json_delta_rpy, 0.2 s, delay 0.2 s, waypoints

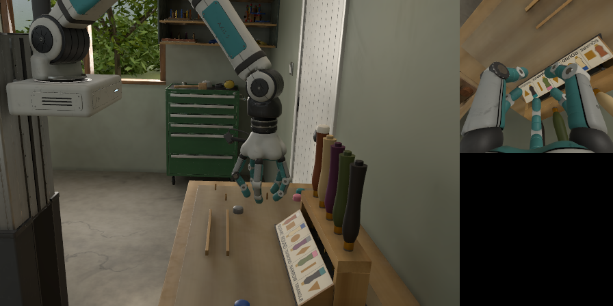R 593 -201 1073, 3 2 -100, 100 1 3, 56, tips 0 -36 146, 34 -11 146, 21 29 147, -21 29 147, -34 -11 147. Base. Camera 492 -1089 1418, 2 96 -27, 100 -1 3

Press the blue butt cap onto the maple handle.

{"arm": {"position": {"x": -29.1, "y": -46.0, "z": -42.9}, "rotation": {"roll": -1.2, "pitch": -0.4, "yaw": 0.9}, "thumb": {"thumb_x": 0.0, "thumb_y": 0.7, "thumb_z": 0.0}, "index": {"index_x": 0.1, "index_y": -0.1, "index_z": -0.1}, "middle": {"middle_x": 0.1, "middle_y": 0.0, "middle_z": -0.1}, "ring": {"ring_x": -0.7, "ring_y": -0.2, "ring_z": -0.1}, "little": {"little_x": -0.3, "little_y": -0.2, "little_z": 0.1}}, "base": {"forward": 0.1, "left": -0.7, "turn_left": 0.0}}
